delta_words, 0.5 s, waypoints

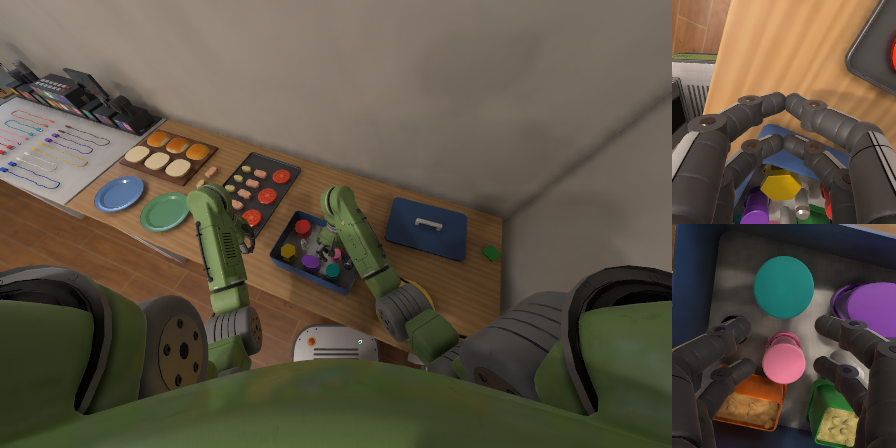R -2 732 288, -4 97 -23, -99 0 16, 47, tips 18 -32 147, 18 31 147, -18 32 147, -18 -32 146. L -302 695 313, 1 100 0, -2 0 100, 0, tips 18 7 146, 18 -6 146, -18 -7 146, -18 6 146. Base. Head 0 60. Camera 818, 0 87 49, 100 0 0

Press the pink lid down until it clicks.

R up 12 near 1 tipaway 2 close 11t500505500i500495500m500495500r500505500 L right 0t500498498i500504498m500503499r500497498
